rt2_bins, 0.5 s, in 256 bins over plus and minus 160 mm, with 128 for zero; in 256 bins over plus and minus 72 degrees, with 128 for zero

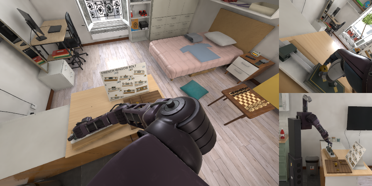R 509 48 111, 0 0 -100, 95 -32 0, 11, tips 13 24 104, 13 57 105, 5 37 53, -9 36 47, -18 35 43. Base. Head -48 55. Camera 100 -51 810, 38 -43 -82, -74 -67 0

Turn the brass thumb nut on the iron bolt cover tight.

0 127 127 128 129 128 218 216 129 126 128 128 129 128 128 128 128 128 128 128 128 128 128 128 128 128 128 128
